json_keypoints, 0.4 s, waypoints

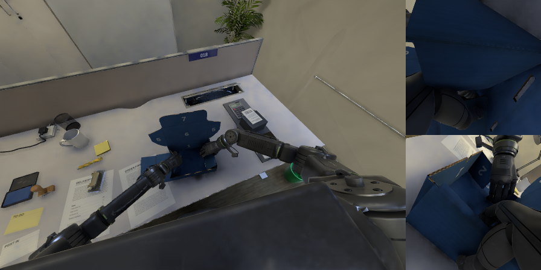R 422 -126 772, 10 7 -99, 1 100 7, 44, tips 13 15 104, 18 71 105, 3 71 104, -11 68 102, -23 65 91. L 453 61 763, 68 10 -72, -14 99 0, 0, tips 12 -33 103, 18 -44 106, 4 -42 103, -10 -39 102, -23 -41 91. Base. Camera 117 -16 1459, 54 -13 -83, -23 -97 0
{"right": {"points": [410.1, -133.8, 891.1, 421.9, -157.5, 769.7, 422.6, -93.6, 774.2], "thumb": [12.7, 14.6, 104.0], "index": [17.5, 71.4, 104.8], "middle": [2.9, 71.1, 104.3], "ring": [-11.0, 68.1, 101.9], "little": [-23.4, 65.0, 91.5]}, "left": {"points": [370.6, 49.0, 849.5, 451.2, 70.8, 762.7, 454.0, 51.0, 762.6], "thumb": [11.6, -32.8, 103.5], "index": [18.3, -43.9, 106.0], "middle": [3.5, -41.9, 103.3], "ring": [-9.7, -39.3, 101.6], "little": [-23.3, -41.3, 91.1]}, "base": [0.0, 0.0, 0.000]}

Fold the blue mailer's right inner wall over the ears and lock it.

{"right": {"points": [410.9, -153.7, 881.7, 421.6, -161.3, 760.0, 422.1, -113.0, 766.8], "thumb": [12.7, 16.8, 103.8], "index": [17.4, 65.6, 105.1], "middle": [3.2, 66.3, 104.5], "ring": [-10.0, 68.3, 101.8], "little": [-23.3, 64.8, 91.4]}, "left": {"points": [371.0, 51.5, 841.7, 453.6, 72.5, 756.6, 456.2, 52.7, 756.6], "thumb": [16.2, -62.0, 87.5], "index": [15.3, -22.5, 95.4], "middle": [3.9, -37.4, 100.8], "ring": [-9.8, -37.5, 100.6], "little": [-23.2, -40.4, 91.4]}, "base": [0.1, -0.1, 0.000]}
